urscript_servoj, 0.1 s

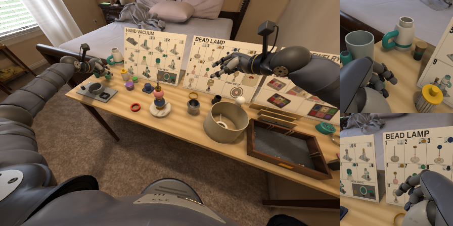R joints 88 56 -78 113 69 -45 91, 579 -101 243, 11 76 -64, 99 -14 0, 43, tips 15 7 125, 15 87 126, 6 44 74, -10 40 66, -21 39 59. L joints 62 62 -57 63 79 -38 53, 707 503 98, 45 -51 -73, -74 -67 1, 39, tips 15 -10 124, 15 -84 126, 6 -44 74, -10 -40 65, -21 -38 59. Torso joints 574. Base. Camera 124 13 508, 60 10 -79, 16 -99 0
servoj([1.5431, 0.9803, -1.3663, 1.9704, 1.2073, -0.7834, 1.5899]) # right
rq_move(141) # right
set_thumb([0.015, 0.007, 0.125]) # right
set_index([0.015, 0.087, 0.126]) # right
set_middle([0.006, 0.044, 0.074]) # right
set_ring([-0.010, 0.040, 0.066]) # right
set_little([-0.021, 0.039, 0.059]) # right
servoj([1.0757, 1.0757, -0.9881, 1.1009, 1.3761, -0.6562, 0.9188]) # left
rq_move(152) # left
set_thumb([0.015, -0.010, 0.124]) # left
set_index([0.015, -0.084, 0.126]) # left
set_middle([0.006, -0.044, 0.074]) # left
set_ring([-0.010, -0.040, 0.065]) # left
set_little([-0.021, -0.038, 0.059]) # left
set_torso([0.574])
set_base([0.000, 0.000, 0.0000])

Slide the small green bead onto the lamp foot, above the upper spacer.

servoj([1.5428, 0.9801, -1.3664, 1.9693, 1.2088, -0.7824, 1.5882]) # right
set_ring([-0.010, 0.040, 0.065]) # right
servoj([1.1017, 0.9789, -0.9847, 0.8895, 1.3000, -0.6012, 0.9507]) # left
rq_move(151) # left
set_ring([-0.010, -0.040, 0.066]) # left
set_little([-0.021, -0.039, 0.058]) # left
set_base([0.000, 0.000, -0.0004])
